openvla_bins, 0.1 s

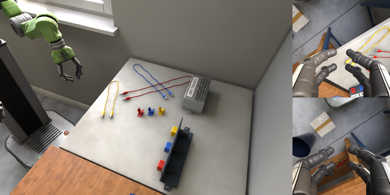R -616 88 792, 9 72 68, 82 -44 36, 28, tips 18 -22 146, 18 22 146, -18 22 146, -18 -22 146. L -344 -99 937, 22 79 57, 84 -45 30, 18, tips 18 17 147, 18 -17 146, -18 -17 147, -18 17 147. Base. Camera 773, 1 -68 -73

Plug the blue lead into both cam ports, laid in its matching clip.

128 128 128 128 128 128 56 128 128 128 128 128 128 128 128 128 128 128 128 128 128 128 128 128 128 37 128 128 128 128 128 128 128 128 128 128 128 128 129 128 128
